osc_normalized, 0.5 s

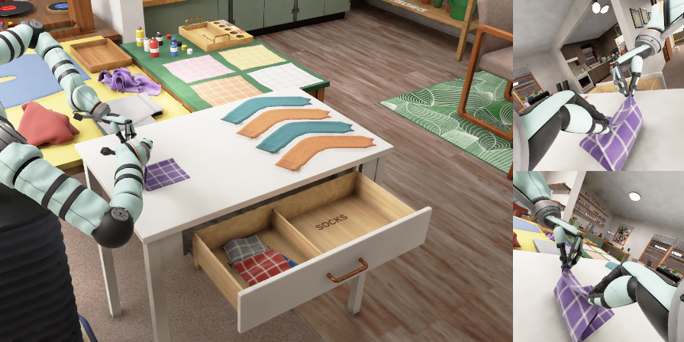R 449 -62 966, 5 51 -86, 80 49 34, 0, tips 12 33 106, 16 42 105, 4 41 107. L 448 40 964, 4 -51 -86, -80 50 -34, 0, tips 13 -32 106, 18 -41 105, 6 -43 107. Base. Camera -39 -1422 1853, 46 70 -55, 84 -54 2

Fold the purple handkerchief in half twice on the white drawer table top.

[0.326, 0.007, -0.081, -0.061, 0.392, -0.014, 1.00, 0.000, 0.000, 0.000, 0.000, 0.000, 0.000, 0.000, 0.000, 0.000, 0.325, 0.004, -0.078, 0.060, 0.379, 0.010, 1.00, 0.000, 0.000, 0.000, 0.000, 0.000, 0.000, 0.000, 0.000, 0.000, 0.000, 0.000, 0.000]
